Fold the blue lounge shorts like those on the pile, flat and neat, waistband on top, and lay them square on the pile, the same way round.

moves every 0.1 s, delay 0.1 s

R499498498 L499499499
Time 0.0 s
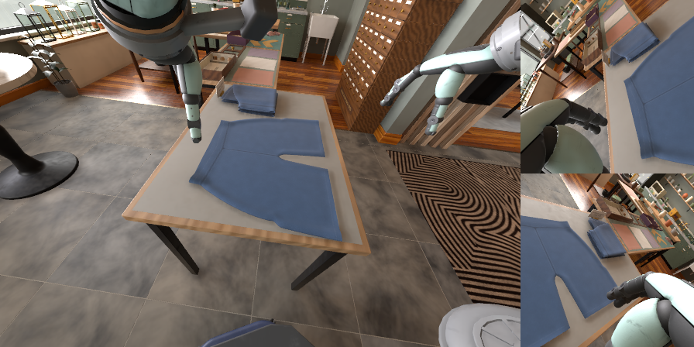C548 R568535322500600500473500596081t513490603i518589604m503590605e618506242 L477535309500600500527500404081t513510603i518411604m503410605e415493254 E484533

R499502499 L499502499
R499510501e495505500 L499510500e501507501
R499518501499500500500e490512499 L499519501499500500500e500514502
R499524501e490518498 L498524502e499520504
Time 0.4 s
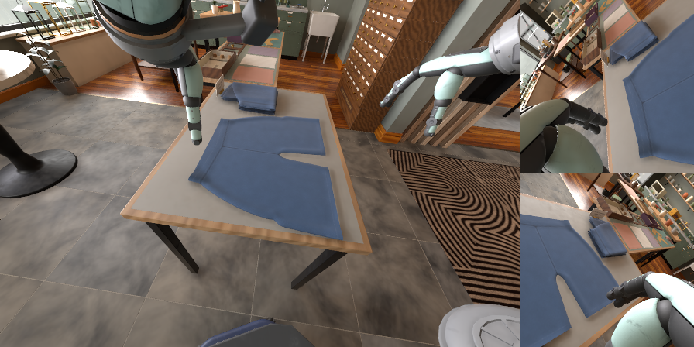C549 R568536321500600500473500596081t513490603i518589604m503590605e618503240 L477536308500600500527500404081t513510603i518411604m503410605e415490253 E484533

R499525501e492520498 L498525501e499520504
R499522499e493521498 L499522499e499519504
R500516497e493522499 L500516497e499519503
R500515497e493523500 L500516497e499520503
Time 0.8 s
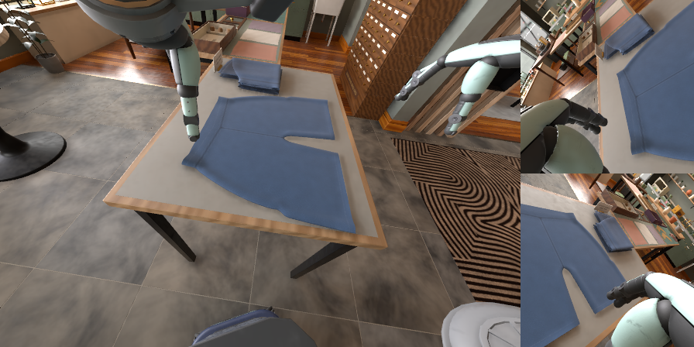C552 R570533314500600499473501596081t513490603i518589604m503590605e616498229 L479533301500600499527499404081t513510603i518411604m503410605e417485246 E484533

R500517497e494525501 L500517497e499520503
R500515497e497529502 L500515497e499519501
R500508496501500500500e499531504 L500508496501500500500e500517499
R500500495e500519503 L500499495e501508496
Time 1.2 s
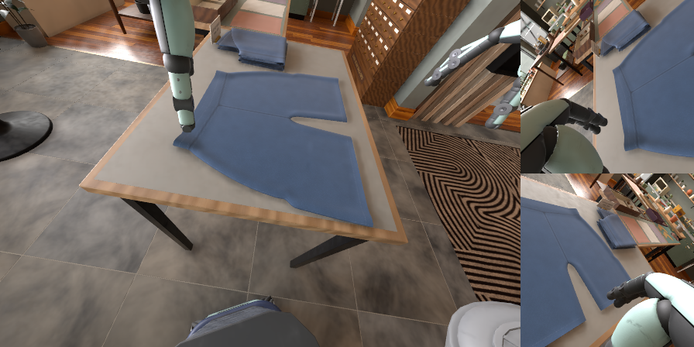C556 R573526305500600499474501597081t513490603i518589604m503590605e616495220 L482526292500600499526499403081t513510603i518411604m503410605e419479240 E484533

R500495496e500505502
R500496496e501498503
hold
hold
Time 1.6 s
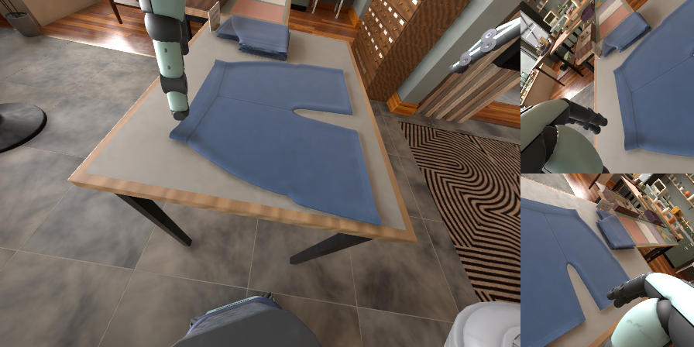C557 R574522302500600500474500597081t513490603i518589604m503590605e616497217 L483522289500600500526500403081t513510603i518411604m503410605e420477236 E484533

B500501499
R499499500 B500507491
B500518477
B500531461
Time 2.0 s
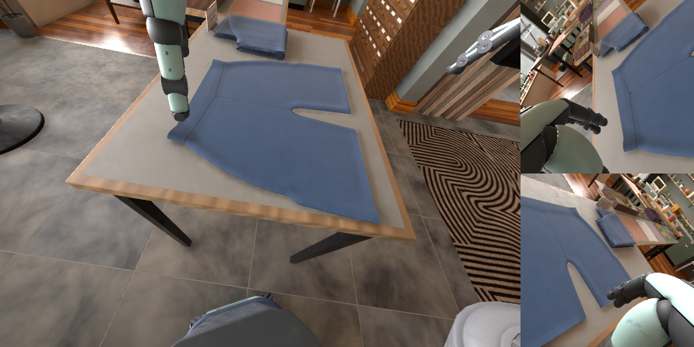C557 R574523302499600500474500597081t513490603i518589604m503590605e616497218 L483522290500600500526500403081t513510603i518411604m503410605e419477235 E484533

B501542448
B502550439
B502553435
B502553434
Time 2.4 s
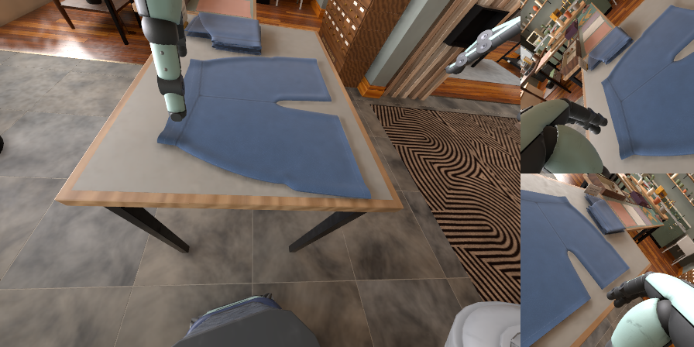C557 R573522302500600500474500597081t513490603i518589604m503590605e618497222 L482522290500600500526500403081t513510603i518411604m503410605e420477235 E484533

B502550438
B501544446
B501534458
B500522473
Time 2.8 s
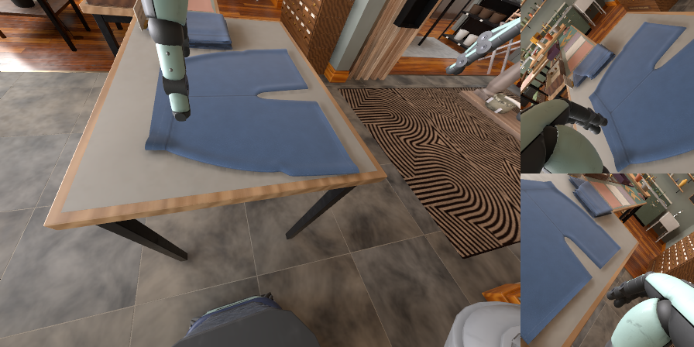C557 R574522302500600500474500597081t513490603i518589604m503590605e618497220 L483522290500600500526500403081t513510603i518411604m503410605e421477236 E484533

B500509489
hold
hold
hold
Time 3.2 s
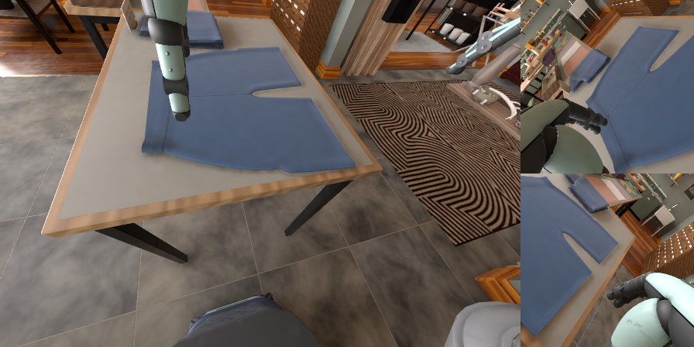C557 R574523302500600500474500597081t513490603i518589604m503590605e616497218 L483522290500600500526500403081t513510603i518411604m503410605e420477237 E484533

L498498498
hold
hold
hold
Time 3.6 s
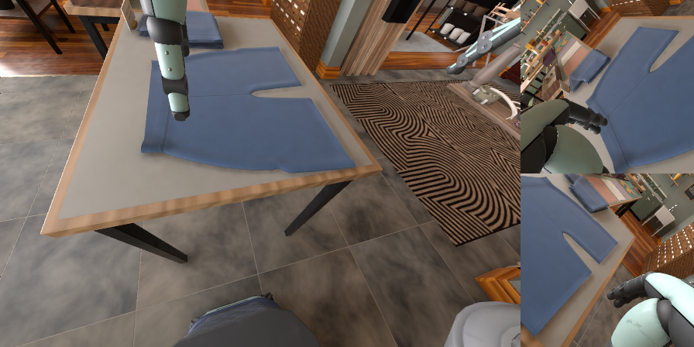C557 R574523302500600500474500597081t513490603i518589604m503590605e617497218 L483522290500600500526500403081t513510603i518411604m503410605e420477237 E484533

R498502501 L495501503t500499500e494508507
R495506502t500506501i500496501m500498500e505504511 L488503506t500498501i500502501m500502500e488514512
R493508504t500502501i500498501e509508516 L484505509t500494501i500504501e485518514
R494509505t500508502i500495502m500495500e510509518 L484506511t500498501i500502501m500503500e485519515
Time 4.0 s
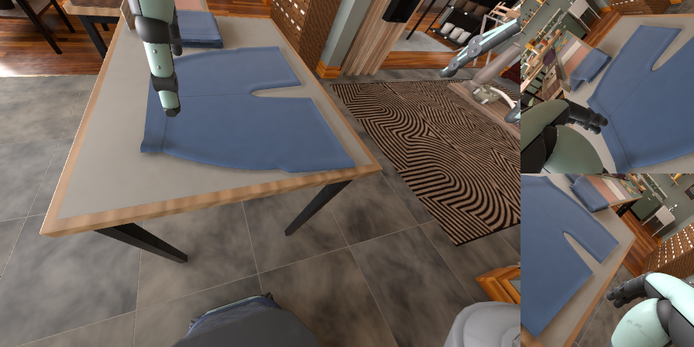C557 R573525303500600500474500597081t513492604i518587605m503589605e617498219 L480523292500600500526500403081t513509604i518412605m503411605e417480239 E484533

R494511506t500514503i500490502m500493500e509510519 L483508512i500502500m500503500e484521515
R493513506t500503500i500496500m500496500e509510520 L482509511t500499500i500502500e483522513
R492514505i500500499m500497500e508511520 L480511512t500496501m500501500
R492515505t500497498i500505498m500497500e507511520 L480512513t500489502i500505502m500502501
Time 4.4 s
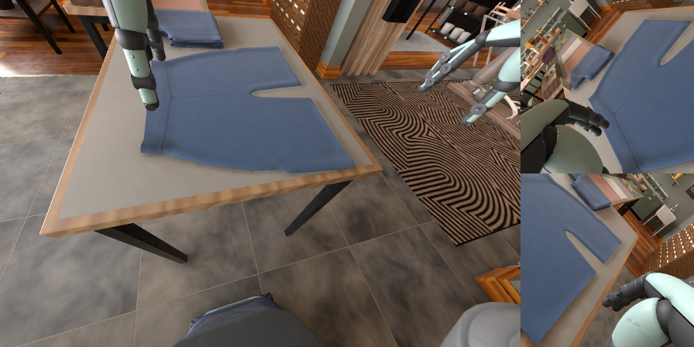C557 R570531306500600500474500597067t513501606i518577607m503583605e621502226 L472528298500600500526500403078t513506604i518416605m503414605e410488244 E484533

R493516506t500500499i500505498e505508518 L480513513t500497500i500503500m500504500
R493517506t500503500i500501498m500495500 L481515513t500493501i500506501m500503500
R492518505i500502499m500499500 L481517512t500503499i500498499m500501500
R493518505t500511501i500499500m500496500 L482518511t500499499i500499498m500505500
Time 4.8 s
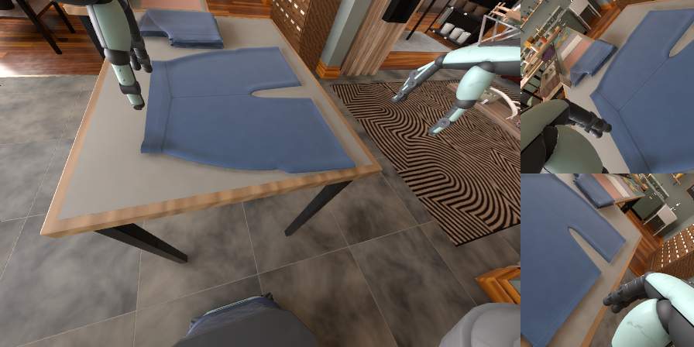C557 R567539309500600500474500597067t513500605i517579607m503579605e623506232 L463535304500600500526500403066t513499606i517423607m503417605e404495246 E484533

R494518504t500504500i500503499m500496500 L483518511i500500498
R494519503t500503500i500496499m500495500 L484519510i500504498
R494519503t500498499i500496499m500499500 L485519509t500497500i500501499m500505500
R495519502t500507500i500498501m500497500 L487520508t500495500i500503500m500505500
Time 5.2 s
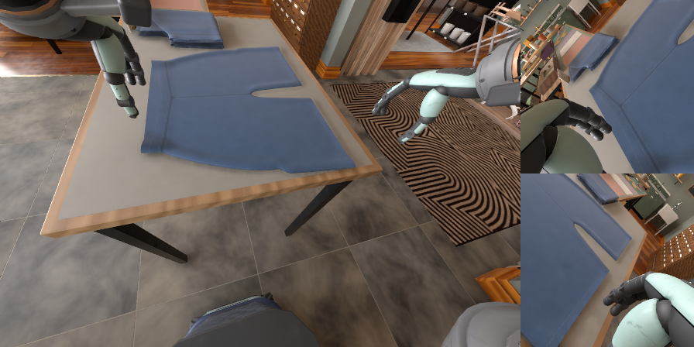C557 R564549312500600500474500597058t513505605i517577606m504575605e624506237 L455545310500600500526500403063t513498605i518424605m504423605e398504247 E484533

R496518501t500500499i500501500 L489520507i500504500m500505500
R496518501t500504500i500496499m500495500 L490520506t500494500i500505500m500501500
R497518501i500493499m500496500 L491520505t500499500i500501500m500502500
R497518501t500504500i500491499m500495500 L492521504t500496500i500504500m500505500
